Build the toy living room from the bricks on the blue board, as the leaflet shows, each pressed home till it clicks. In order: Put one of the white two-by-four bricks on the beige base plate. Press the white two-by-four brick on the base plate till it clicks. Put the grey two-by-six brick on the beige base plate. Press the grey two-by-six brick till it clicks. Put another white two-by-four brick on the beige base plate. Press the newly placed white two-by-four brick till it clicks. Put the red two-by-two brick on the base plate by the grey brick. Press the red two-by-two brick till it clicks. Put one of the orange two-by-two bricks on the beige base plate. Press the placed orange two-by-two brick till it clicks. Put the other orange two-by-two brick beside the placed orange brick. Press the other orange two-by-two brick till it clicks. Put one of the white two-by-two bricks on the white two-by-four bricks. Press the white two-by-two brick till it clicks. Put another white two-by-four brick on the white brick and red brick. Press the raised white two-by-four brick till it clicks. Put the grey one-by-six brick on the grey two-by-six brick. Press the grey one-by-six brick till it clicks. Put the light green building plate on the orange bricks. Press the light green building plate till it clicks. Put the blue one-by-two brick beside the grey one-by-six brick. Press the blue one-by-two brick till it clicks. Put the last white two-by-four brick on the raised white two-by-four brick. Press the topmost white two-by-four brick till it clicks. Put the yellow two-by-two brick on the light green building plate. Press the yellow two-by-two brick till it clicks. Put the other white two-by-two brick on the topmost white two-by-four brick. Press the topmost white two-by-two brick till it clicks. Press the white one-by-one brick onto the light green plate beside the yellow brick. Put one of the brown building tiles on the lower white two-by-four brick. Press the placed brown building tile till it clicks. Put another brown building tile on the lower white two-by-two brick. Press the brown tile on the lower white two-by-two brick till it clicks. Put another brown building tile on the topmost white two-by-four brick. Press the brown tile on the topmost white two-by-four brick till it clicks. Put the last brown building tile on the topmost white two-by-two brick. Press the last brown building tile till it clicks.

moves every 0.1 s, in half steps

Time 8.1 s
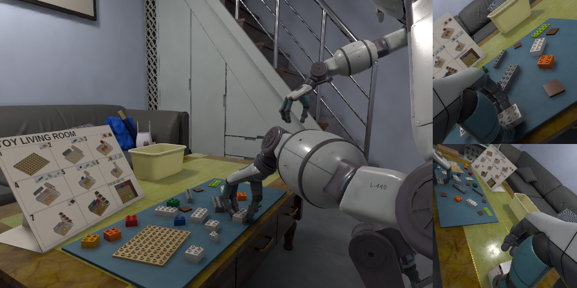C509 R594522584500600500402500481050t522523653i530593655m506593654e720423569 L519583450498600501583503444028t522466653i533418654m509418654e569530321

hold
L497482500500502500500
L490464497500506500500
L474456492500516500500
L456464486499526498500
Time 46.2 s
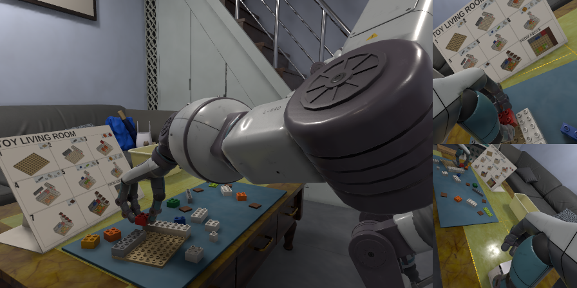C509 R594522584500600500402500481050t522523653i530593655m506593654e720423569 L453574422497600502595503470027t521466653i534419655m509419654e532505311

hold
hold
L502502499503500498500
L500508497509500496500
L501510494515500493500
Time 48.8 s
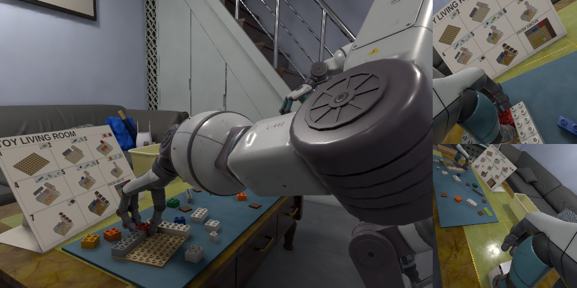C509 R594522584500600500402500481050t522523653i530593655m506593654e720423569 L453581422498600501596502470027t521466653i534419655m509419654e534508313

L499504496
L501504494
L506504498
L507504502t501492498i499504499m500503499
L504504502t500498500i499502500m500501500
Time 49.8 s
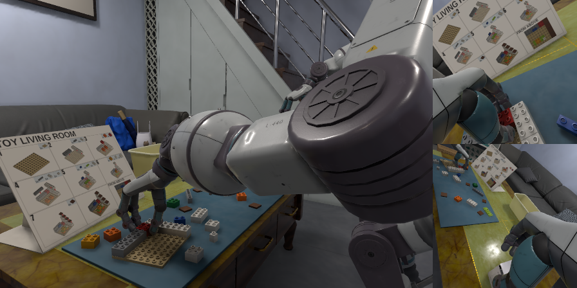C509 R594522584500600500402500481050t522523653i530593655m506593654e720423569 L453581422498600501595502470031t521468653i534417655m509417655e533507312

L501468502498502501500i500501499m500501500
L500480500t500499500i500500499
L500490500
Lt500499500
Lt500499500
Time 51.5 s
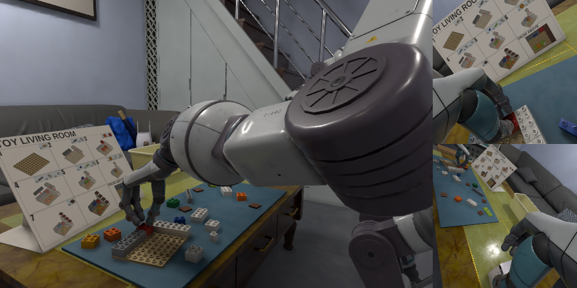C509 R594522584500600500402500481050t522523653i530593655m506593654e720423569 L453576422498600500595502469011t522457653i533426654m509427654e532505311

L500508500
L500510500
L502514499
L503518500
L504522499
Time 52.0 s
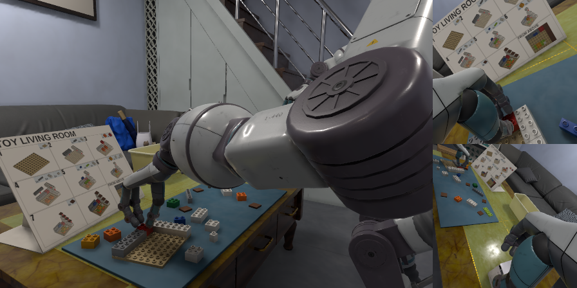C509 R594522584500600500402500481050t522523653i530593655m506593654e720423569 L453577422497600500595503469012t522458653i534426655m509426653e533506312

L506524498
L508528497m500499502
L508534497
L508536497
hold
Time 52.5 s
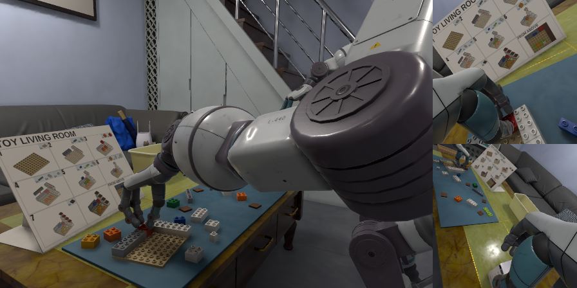C509 R595522584500600500402500481050t522523653i530593655m506593654e720423569 L453578422495600500595505469012t521459653i534426655m509428651e533507312

Lt500499500
hold
Lt500496499i500502499m500496503
Lt501493498i500503499m500497502
L505524496t501494498
L503508498t500498499i499500500m500497503
L500492497t500502500i500498500
L498476497500502497500t500504501i500497500m501497503
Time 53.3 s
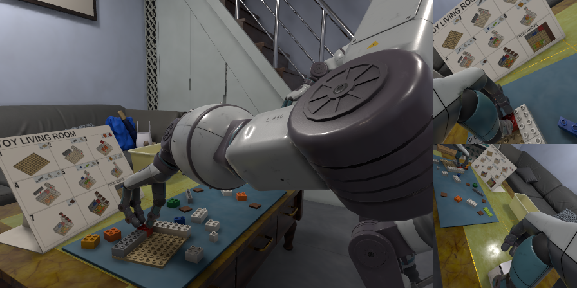C509 R594522584500600500402500481050t522523653i530593655m506593654e720423569 L453577422497600500595503469011t521457652i533426654m509425653e533507312

L486464495502508499500t500508501i500493500m501493502e478466484
L472460493502516499500t500509501i500491501m500492501
L450470488500526500500t500511500i500490500m500490500
L429486483499538498500t500511500i500489500m500489500
L420496481502542499500t500510500i500491500m500491500
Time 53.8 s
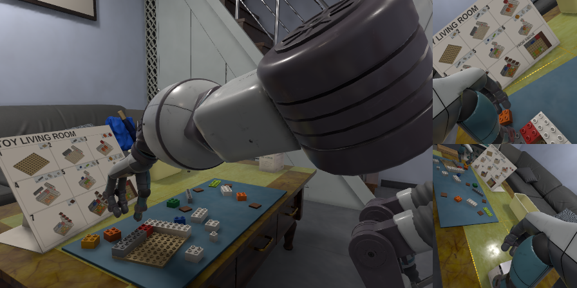C509 R594522584500600500402500481050t522523653i530593655m506593654e720423569 L442570419498600500586502449039t521471653i534412654m509412654e525496308

L428506482502538499500
L449514486503528500500
L468522491503516500500
L484522495503508500500
hold
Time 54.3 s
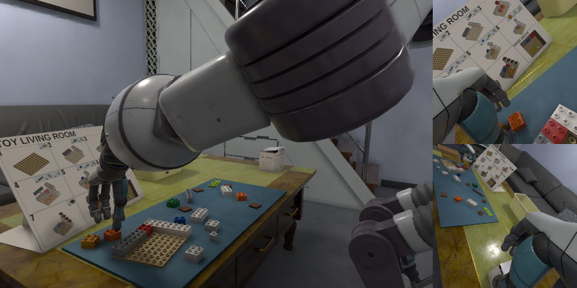C509 R594522584500600500402500481050t522523653i530593655m506593654e720423569 L433574417498600502575503434047t521476653i534408655m509408654e518489309

hold
hold
hold
L503512508
L505524514t500497500i500502500m500501500
L505532514i500501500
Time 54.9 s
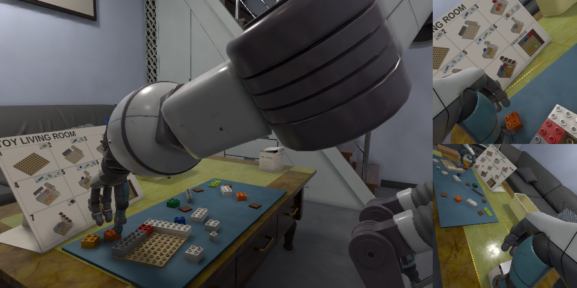C509 R594522584500600500402500481050t522523653i530593655m506593654e720423569 L433577418498600502576503435046t521475653i534409655m509409654e518491310

L500532507t501494500i500502500m500502500
L501532504t500498500i500502500m500502500
L501528502t500497500
L500516500t499500500
Lt500496500i500504500m500504500
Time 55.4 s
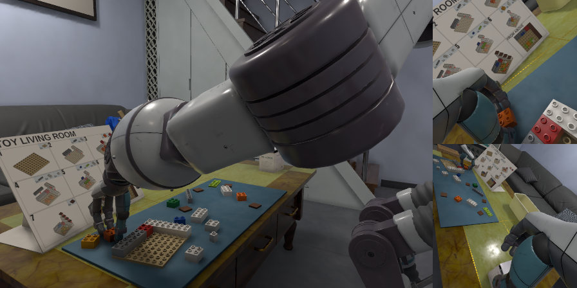C509 R594522584500600500402500481050t522523653i530593655m506593654e720423569 L433583419498600502576503435040t521471653i533411655m509411654e519495313

L500500500t500496500i500505500m500505500
Lt500496500i500505500
Lt500496500i500505500m500505500
Lt500496500i500505500m500505500
Lt500501500i500502500
Lt500498499m500500499
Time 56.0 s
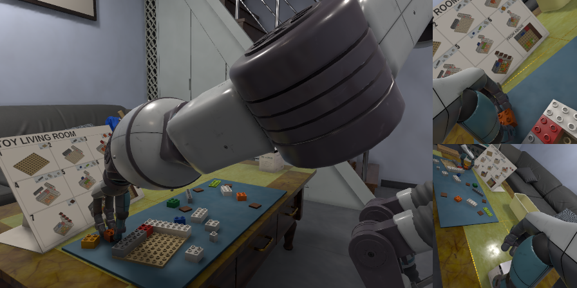C509 R594522584500600500402500481050t522523653i530593655m506593654e720423569 L433583419498600502576503435029t521467654i534418655m509418655e519495313

Lt500494498i500502499m500501499
Lt501489498i500504499m500502499
hold
L500498500m500504499
L502480499i499505498
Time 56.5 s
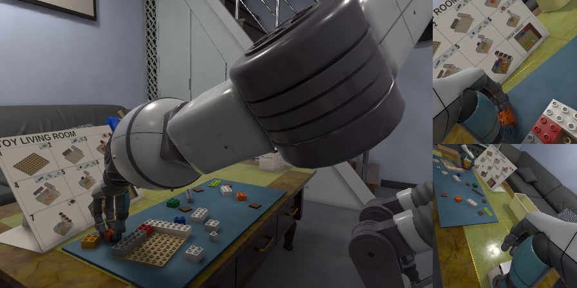C509 R594522584500600500402500481050t522523653i530593655m506593654e720423569 L433583419498600502576503435028t521465653i534418655m509417654e519495313

L503462498m500505498
L513448490500494500500i499505499
L527450479499490498500
L549458465499482498500e522464450
L568468454500478500500e530454440
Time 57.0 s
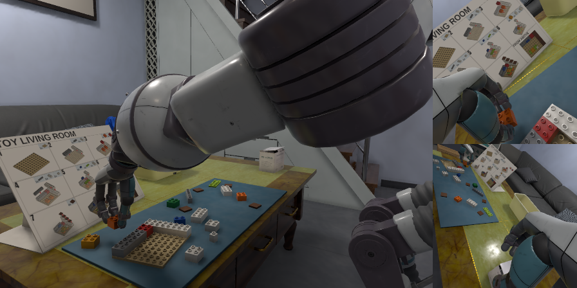C509 R594522584500600500402500481050t522523653i530593655m506593654e720423569 L439572415498600502580503440027t521466653i534418655m509418654e521489305

L583482444500472500500e538450434
L588492438500470500500e543454437
L585504440499470498500
L576512447499474498500
L560522460497478500500
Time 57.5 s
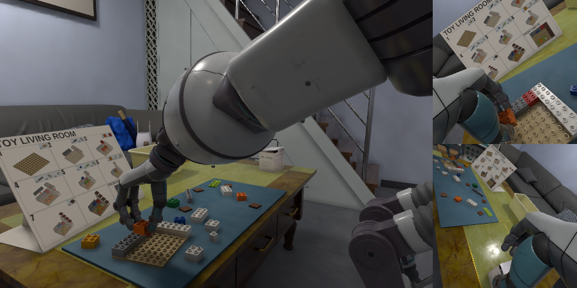C509 R594522584500600500402500481050t522523653i530593655m506593654e720423569 L459570401497600502592503461027t521466653i534418655m509418654e533479291

L544528469497484500500
L528536481499490498500
L514540489
L505530496
L502514499
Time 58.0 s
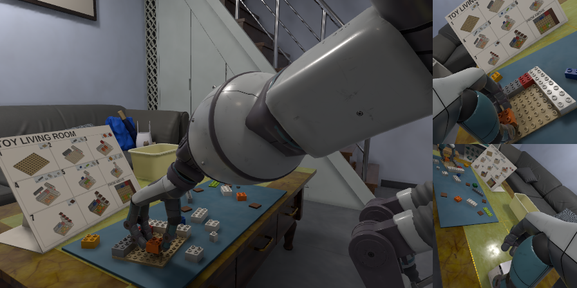C509 R594522584500600500402500481050t522523653i530593655m506593654e720423569 L466578397498600501595502469027t521466653i534418655m509418654e539484290

hold
hold
hold
L502506499502496499500
L502510499503494498500
L502510499
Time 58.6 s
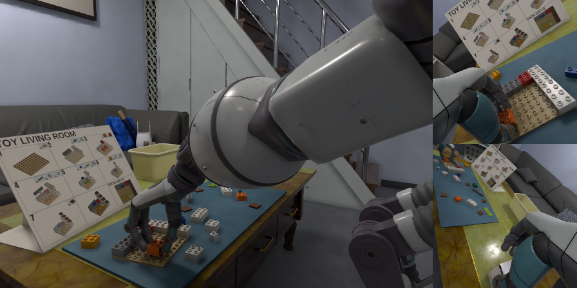C509 R594522584500600500402500481050t522523653i530593655m506593654e720423569 L466580396499600502596502471027t521466653i534418655m509418654e540485290

L500508500
L501508502e498502501
L501508502
L500504503
L501504504
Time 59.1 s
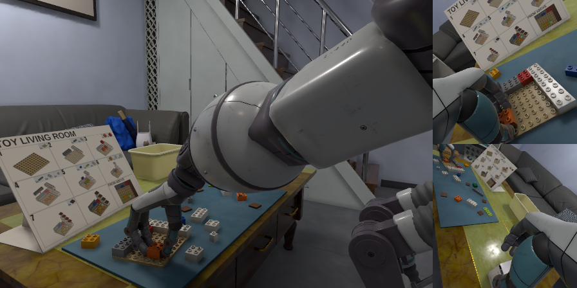C509 R594522584500600500402500481050t522523653i530593655m506593654e720423569 L466581397499600502596502471027t521466653i534418655m509418654e540486290

L497504502
L494504499
L496504495t502491498m499503500
L502504493
L506504498
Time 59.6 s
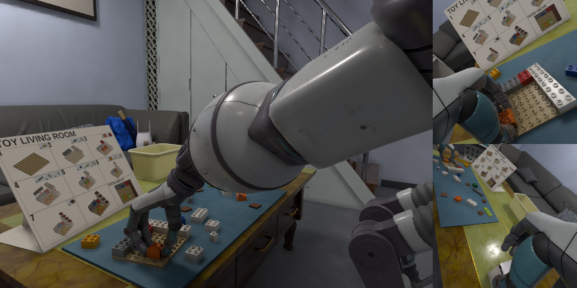C509 R594522584500600500402500481050t522523653i530593655m506593654e720423569 L466581396499600502596502471027t522466653i534418655m509418654e540486290

L506504501t501493498i499503499m500502499
L502504503t500498500i500502500m500501500
L498502501t500501501i500501500m500501500
Lt500502501i500501500m500500499
L500498500t500502500i500500499
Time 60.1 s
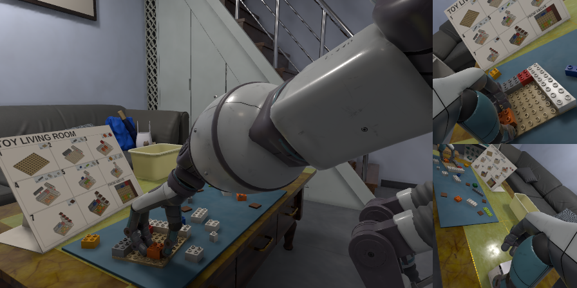C509 R594522584500600500402500481050t522523653i530593655m506593654e720423569 L466581397499600502596502471030t522467654i534418655m509417655e540486290

L502484503498502501500i500499500m500499500
L502470506497504502500t500499499i500501500m500501500
L501470504497504502500
L501480502i500501500m500502500
Lm500501500
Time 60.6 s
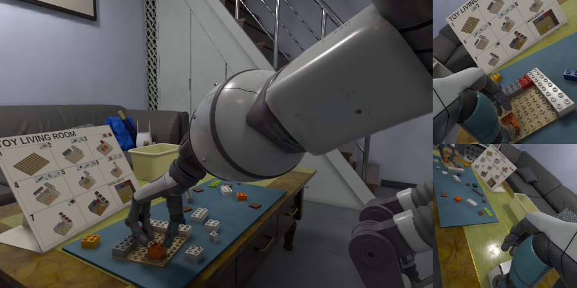C509 R594522584500600500402500481050t522523653i530593655m506593654e720423569 L467576397497600500595503469029t522467653i534418655m509417654e539483289

L500496500
hold
Lt500498501i500504500m500503501
Lt500496501i500506500m500504501
Lt500496500i500506500m500505500
Lt500494500i500505500m500505500
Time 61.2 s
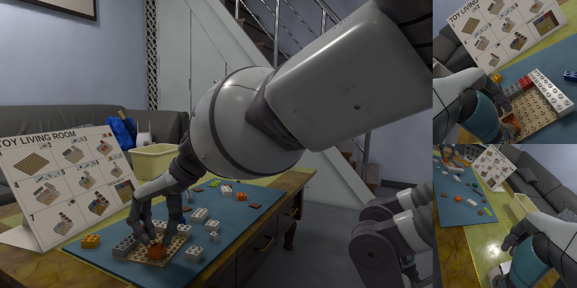C509 R594522584500600500402500481050t522523653i530593655m506593654e720423569 L467576397498600500595502469021t522464654i534423655m509422655e539483289

Lt500496499i500502499m500502499
Lt500493498i499503499m500503499
Lt499498500i500501500m500501500
Lt500499500i500501500m500501500
Lt500497499i500502499m500502499
Lt500501500i500499500m501500500
Lt500501501m500500501
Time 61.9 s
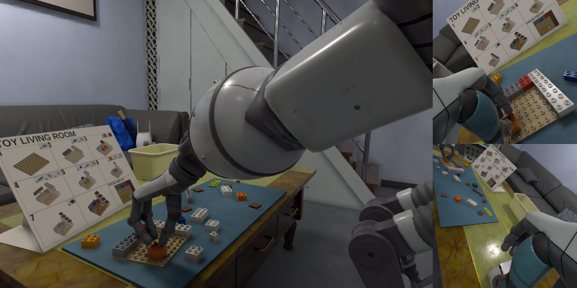C509 R594522584500600500402500481050t522523653i530593655m506593654e720423569 L467576397498600500595502469010t522457652i533427654m509426654e539483289

L500502500m500499501
L500504500
L500506500
L500508500
L500512500
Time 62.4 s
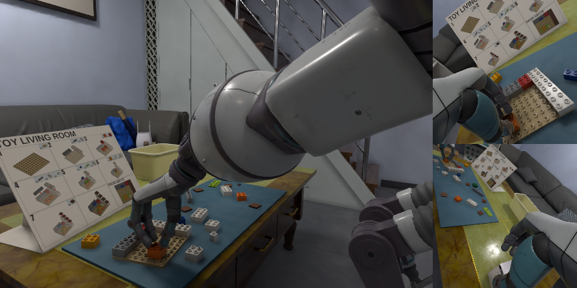C509 R594522584500600500402500481050t522523653i530593655m506593654e720423569 L467577397498600500595502469013t522459654i534426654m509425654e539484290

L500514500
L503516500
L504520499t500500499
L503522498
L504524499
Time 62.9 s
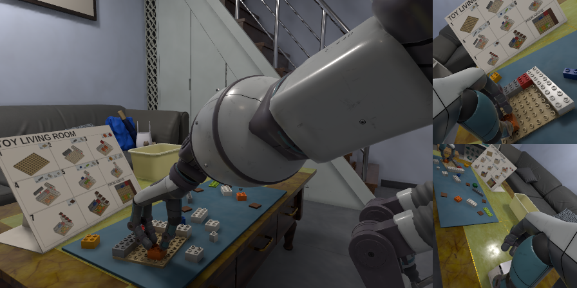C509 R594522584500600500402500481050t522523653i530593655m506593654e720423569 L467578397497600500595503469014t521460653i534426654m509426653e540485290

L504528499t501499500e504512505
L506530498t501498500i500501500
Lt502494499i500502499m500501500
hold
hold
L503516498t501498499i500501500m500501500
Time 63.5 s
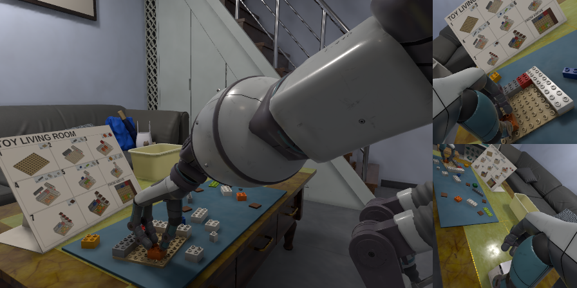C509 R595522584500600500402500481050t522523653i530593655m506593654e720423569 L467578397497600500595503469012t520459652i534427654m509425653e539485290

L502500499t500501500i500499501
L501482502t500501500m500501500
L502464506502502499500
L511454522500508500500
L522458536500514500500t501503501i500496500m500497501
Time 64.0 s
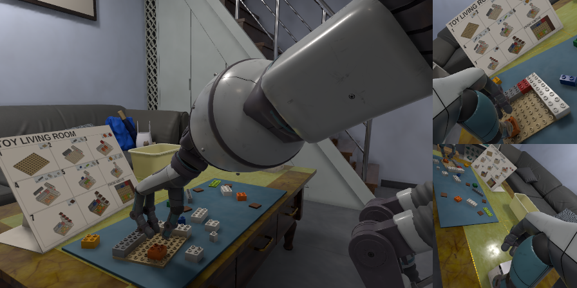C509 R594522584500600500402500481050t522523653i530593655m506593654e720423569 L469572400497600501594503466013t520459652i534425655m509425653e537481289

L533468553500518500500t501507501i500493500m500493501
L538476567499524498500t501510501i500490500m500489501e481510517
L551484587499532498500t500512500i500489500m500488501e479528529
L559488604502538499500t500511500i500489500m500489501e480542540
L568494612502540499500e484556548
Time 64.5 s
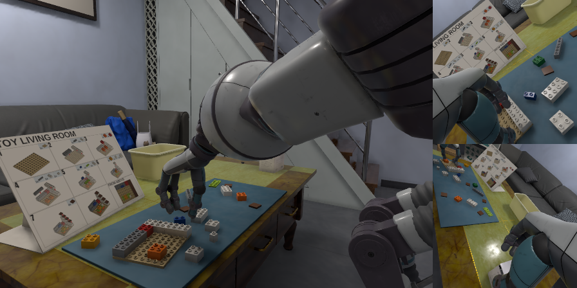C509 R594522584500600500402500481050t522523653i530593655m506593654e720423569 L480567421498600501582502443042t521473653i534411655m509410655e533486295

L567496615502540499500e482560556
L570500615502542499500e480562563
L567500615502542499500e478560570
L567500615502542499500e477558575
L567500615502540499500e475556582
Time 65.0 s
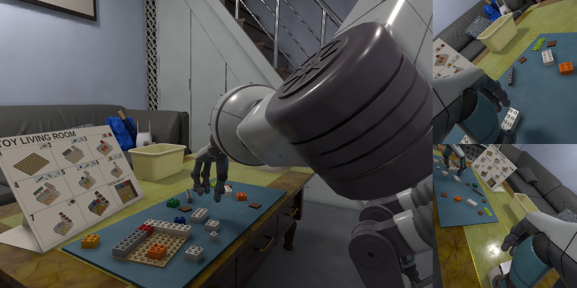C509 R594522584500600500402500481050t522523653i530593655m506593654e720423569 L497566450498600501556502417047t521476653i534408655m509408655e528502311

L567500615502540499500
L567500615500542497500
L567502615500542497500
L565504609502540499500
L556508593502532499500
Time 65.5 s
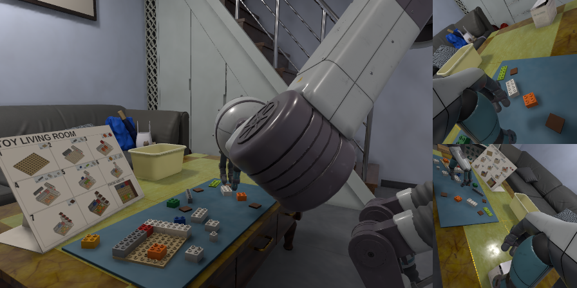C509 R594522584500600500402500481050t522523653i530593655m506593654e720423569 L514567478499600502524502403047t521476653i534408655m509408655e521515335

L544510574502526499500
L534516557502520499500
L527522545502516499500
L517530529502512499500e498506527
L511532517e500504513
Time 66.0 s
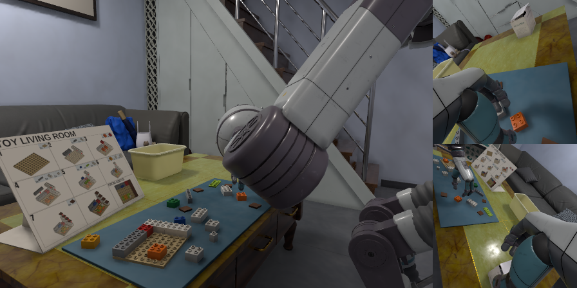C509 R594522584500600500402500481050t522523653i530593655m506593654e720423569 L521572491499600502509502400047t521476653i534408655m509408655e519520349

L502522506502502499500
L501510502
hold
hold
hold
L504510502
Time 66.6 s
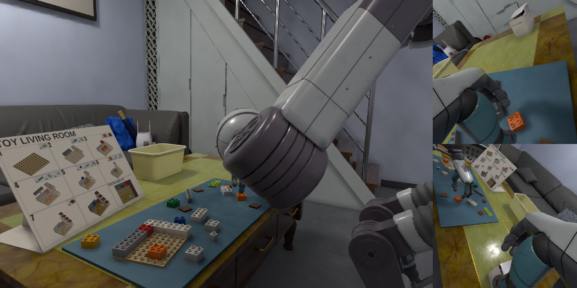C509 R594522584500600500402500481050t522523653i530593655m506593654e720423569 L521574491500600503509503400047t521476653i534408655m509408655e519520350

L509522506t500497500i500502500m500502500
L512530506i500501500
L508530504t501493499i500503499m500503499
L503530500t501500500i500501500m500501500
L500528500t500497500i500502500m500502500
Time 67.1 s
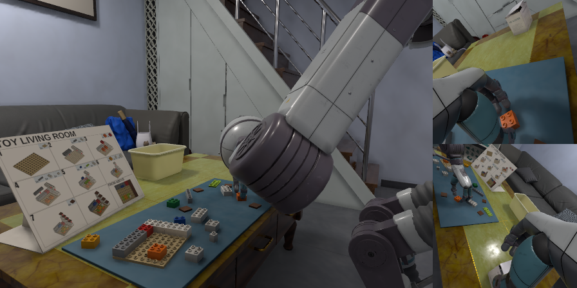C509 R594522584500600500402500481050t522523653i530593655m506593654e720423569 L523581492500600503509503400040t522471653i534411654m509411654e522522351

L500516500t500501500i500500501
Lt500497500i500503500m500504500
Lt500496500i500505500m500505500
Li500506500m500505500
Lt500497500i500505500m500505500
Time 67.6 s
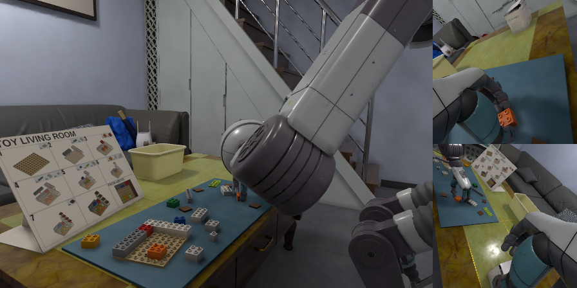C509 R594522584500600500402500481050t522523653i530593655m506593654e720423569 L523583492500600503509503400032t522468653i534415655m509416655e523523351

Lt500497500i500505500m500505500
Lt500501500i500506500m500501500
Lt500499500i500501500m500501500
Lt500495499i499502499m500502499
Lt501490498i499502499m500504498
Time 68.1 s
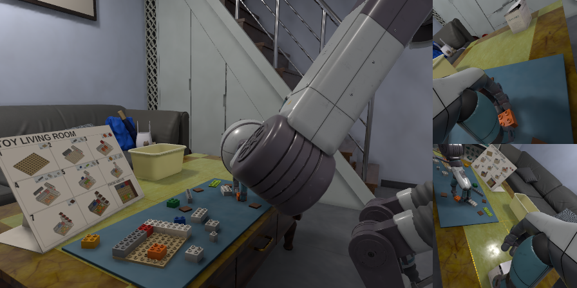C509 R594522584500600500402500481050t522523653i530593655m506593654e720423569 L523583492500600503509503400029t522468653i534419655m509418655e523523351

Lt501490498i499503499
L500498500t501490498i500505499m500505498
L499482498
L495466494t500491498
L488458481500494500500
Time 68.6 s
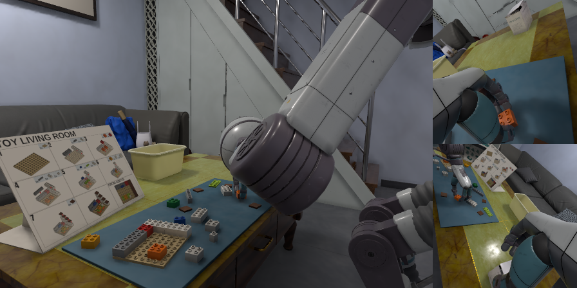C509 R594522584500600500402500481050t522523653i530593655m506593654e720423569 L523580492500600503509503400027t522467653i534419655m509419654e522522350

L479462466500486500500
L470470450500480500500
L461476439500476500500
L451484422500468500500
L440488408497462500500e518470418
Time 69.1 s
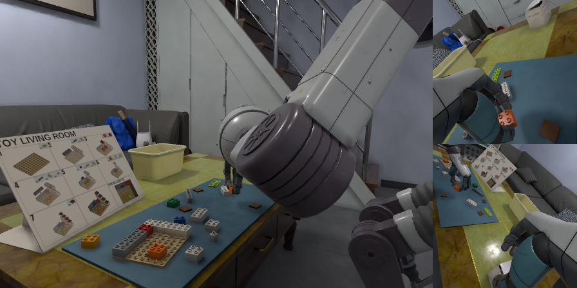C509 R594522584500600500402500481050t522523653i530593655m506593654e720423569 L515572479500600503527503404027t521467653i534419655m509419654e524518337

L434494397497458500500e522464413
L432498394498458501500e525462413
L433502392498458501500e529464415
L430502392498456501500e529462423
L430500392498456501500e528460428
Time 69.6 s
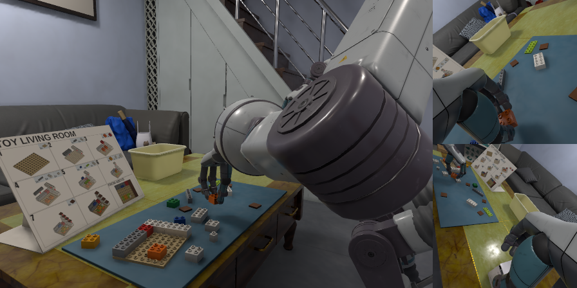C509 R594522584500600500402500481050t522523653i530593655m506593654e720423569 L498571452499600502560502420027t521467653i534419655m509419654e530508316

L430500392498456501500e528458434
L432502394498458501500e524460439
L432502394498458501500e523460445
L435506398498458501500e522464453
L440506405497462502500
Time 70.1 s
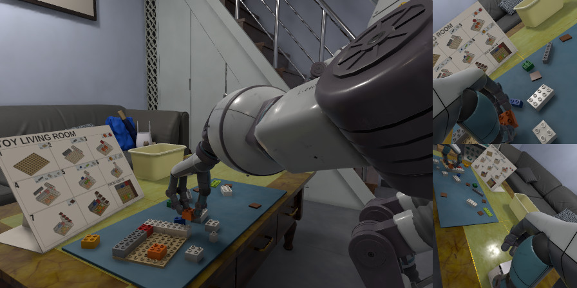C509 R594522584500600500402500481050t522523653i530593655m506593654e720423569 L481571425499600502585502447027t521467653i534419655m509419654e536497300

L452510424497468502500
L462512441498476501500t502491498m500504499
L470518455498480501500
L475522461498484501500
L483528475498490501500
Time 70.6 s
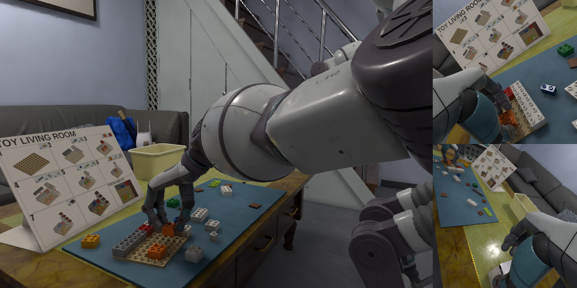C509 R594522584500600500402500481050t522523653i530593655m506593654e720423569 L472575410498600501594502467027t522467653i534419655m509419654e540494296

L491530484498494501500
L498522494
hold
hold
hold
L497500500506502501500
